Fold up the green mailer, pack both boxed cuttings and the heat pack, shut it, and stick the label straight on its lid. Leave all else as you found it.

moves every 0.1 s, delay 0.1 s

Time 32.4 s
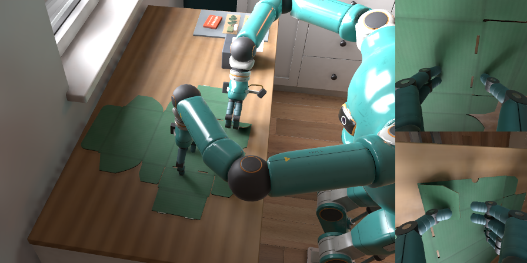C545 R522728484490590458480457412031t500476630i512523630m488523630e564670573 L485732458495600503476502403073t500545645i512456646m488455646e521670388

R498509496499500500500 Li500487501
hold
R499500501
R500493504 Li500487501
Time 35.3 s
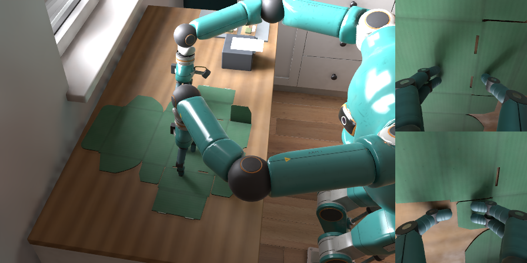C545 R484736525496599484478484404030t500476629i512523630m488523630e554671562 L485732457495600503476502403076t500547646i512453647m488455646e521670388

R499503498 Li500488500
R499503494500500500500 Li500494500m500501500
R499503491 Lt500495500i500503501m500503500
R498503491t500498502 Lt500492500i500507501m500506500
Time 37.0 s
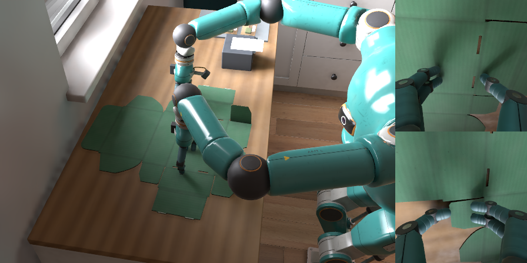C545 R483733522496599484478484404032t500474632i512523630m488523630e553670560 L485732458495600502476501403072t500544645i512454646m488457646e521670389

R498482493495500501500e500490502
R497479490494500501500t500504497
R496479485495500501500
R495481479
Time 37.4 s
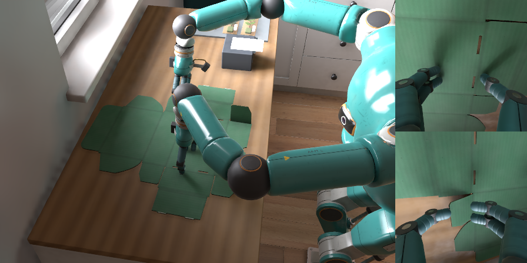C545 R482724518495597477478477405030t500477629i512523630m488523630e553666561 L485732458495600502476501403072t500544645i512454646m488457646e521670389

R493488476499500500500t500500499
R492499474499500500500t500499500 Lm500499500
R492506473496500501500t500498501
R493507474492500502500
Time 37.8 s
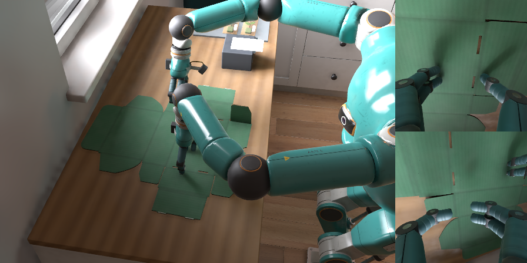C545 R480722508494597475478475406029t500477629i512523630m488523630e550666556 L485732458495600503476501403073t500544645i512454646m488456646e521670389

R494508476489500503500
R494511477488500503500
R494515480490500502500
R495517485494500501500e500510496
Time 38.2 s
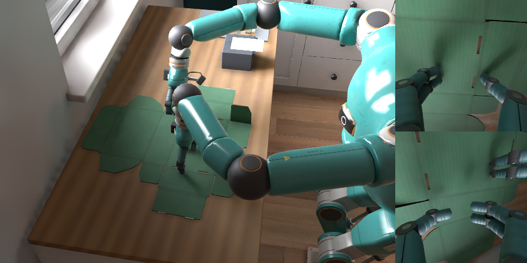C545 R478726497491591461479460411030t500476630i512523630m488523630e549671553 L485732458495600503476501403073t500544645i512454646m488456646e521670389

R497515490
R498512494
R498509497
R498506498
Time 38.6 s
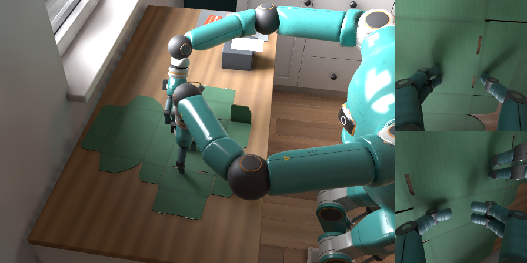C545 R477731493490590458480456412030t500476630i512523630m488523630e549675551 L485732458495600503476501403073t500544645i512454646m488456646e521670389

R499499501
R500490505
R501481510502500500500
R503478515506500499500
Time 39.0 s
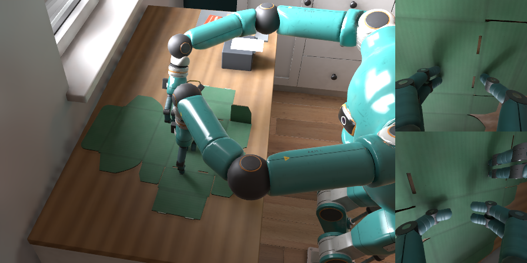C545 R477729494490590458480457412030t500476630i512523630m488523630e549675551 L485732458495600502476501403073t500544645i512454646m488456646e521670389

R505477521509500498500
R506476526509500497500
R511480532509500497500
R519489535507500498500e514485524
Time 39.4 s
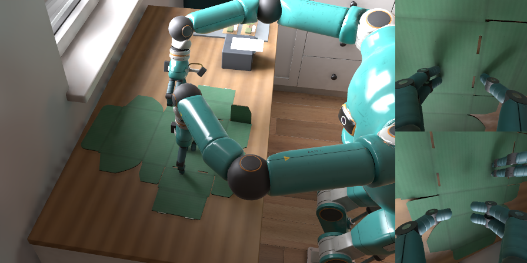C545 R479718504492595469479468408030t500476630i512523630m488523630e550667554 L485732458495600502476501403073t500544645i512454646m488456646e521670389

R527497538506500498500
R532503539505500498500
R533508538504500499500
R534509539504500499500
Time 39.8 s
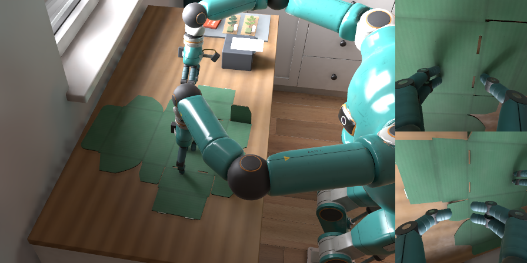C545 R492718521494597478478477405030t500476630i512523630m488523630e559663567 L485732458495600503476501403073t500544645i512454646m488456646e521670389

R534509538504500498500
R533510537504500498500e531493525
R526518529503500499500
R515528518502500499500
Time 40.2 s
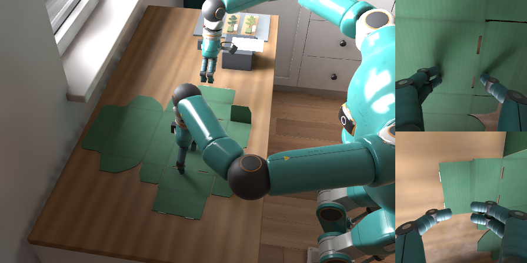C545 R506722537495599483477483404030t500476630i512523630m488523630e573661581 L485732458495600502476501403073t500544645i512454646m488456646e521670389

R506532508
R501526502
R500520500
R499515500
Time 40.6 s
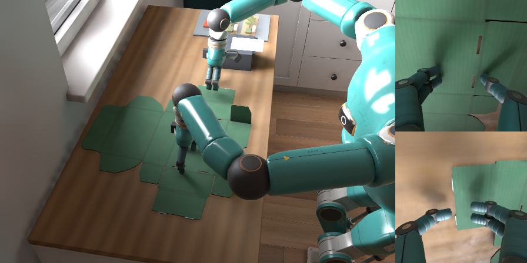C545 R509734541496599484477484404030t500476630i512523630m488523630e577665584 L485732458495600502476501403073t500544645i512454646m488456646e521670389

R499510500
hold
hold
R498492499
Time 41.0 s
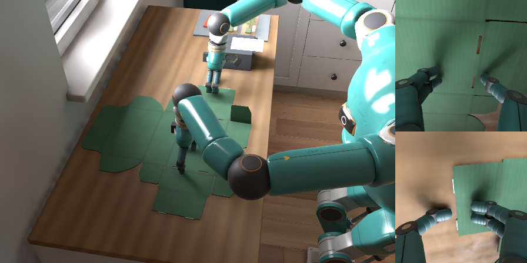C545 R509736541496599485477484404030t500476629i512523630m488523630e576666584 L485732458495600503476501403073t500544645i512454646m488456646e521670389

R494482497
R481481489498500501500
R468489480497500501500e474500481
R459495475496500500500
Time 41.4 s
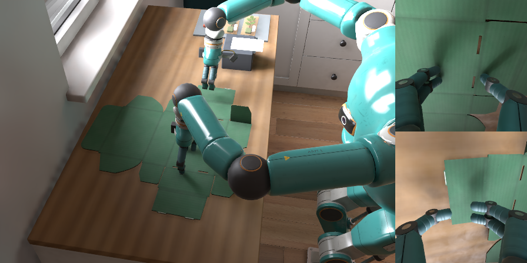C545 R504730537495598483477482404030t500476630i512523630m488523630e574665582 L485732458495600503476501403073t500544645i512454646m488456646e521670389

R456497473496500501500
R462500477496500501500
R470503482497500501500
R482507489
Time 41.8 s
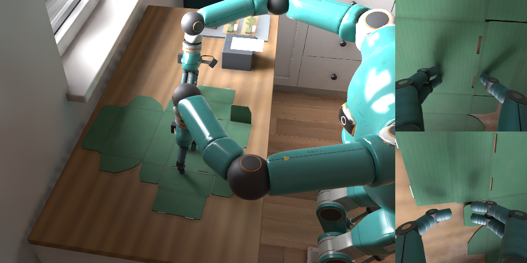C545 R487729527495597477478477405030t500476630i512523630m488523630e560668569 L485732458495600502476501403073t500544645i512454646m488456646e521670389

R491510495
R497514499
R499515499
R498510496
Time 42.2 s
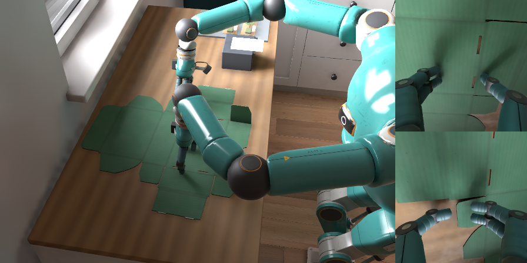C545 R484734524495597477478476405030t500476630i512523630m488523630e556671564 L485732458495600502476501403073t500544645i512454646m488456646e521670389

R497503492
R497495491
R498490493
R497489492
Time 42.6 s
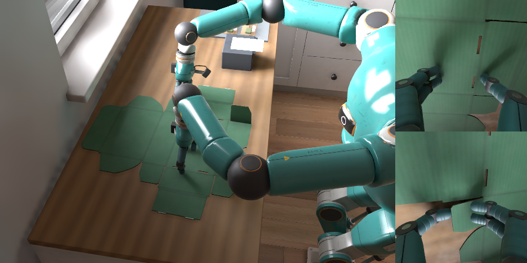C545 R483734522494597477478476405031t500475630i512523630m488523630e555672563 L485732458495600502476501403073t500544645i512454646m488456646e521670389

R496490489
R496489487e496491494
R496487486t500502499
R496486484
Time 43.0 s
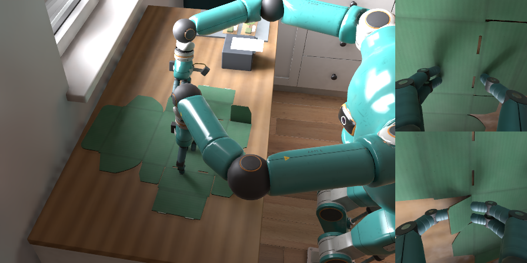C545 R482728516494597477478476406031t500475630i512523630m488523630e553668560 L485732458495600502476501403073t500544645i512454646m488456646e521670389

R495487482
R494488480499500500500
R494492478498500500500
R493498477495500501500
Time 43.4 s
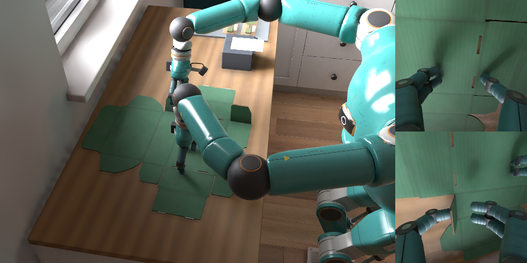C545 R480723509494597476478475406031t500476629i512523630m488523630e551667556 L485732458495600502476501403073t500544645i512454646m488456646e521670389

R493504475491500502500
R494510476488500503500
R494514479488500503500t500501500
R495516483492500502500
